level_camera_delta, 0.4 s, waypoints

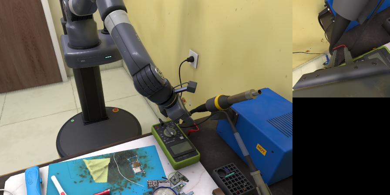R 138 474 549, 60 77 21, 20 12 -97, 21. Camera 541, -1 58 82, 100 1 0

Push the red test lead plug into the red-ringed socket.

R510535497501500499500
